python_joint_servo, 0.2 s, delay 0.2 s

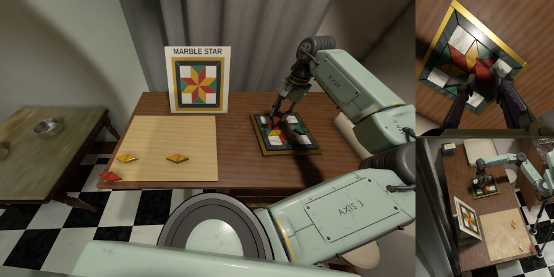R joints 73 102 -81 88 -78 100 -119, 708 -256 898, -1 1 -100, 70 71 0, 34. Torso joints 581. Base. Camera 231 7 1303, 61 6 -79, 10 -100 0
arm.servo_j([1.278, 1.777, -1.412, 1.536, -1.359, 1.737, -2.070])
arm.gripper.move(0.034)
torso.move(0.581)
base.move(0.000, 0.000, 0.000)

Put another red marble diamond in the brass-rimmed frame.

arm.servo_j([1.246, 1.744, -1.449, 1.371, -1.425, 1.721, -2.343])
arm.gripper.move(0.000)
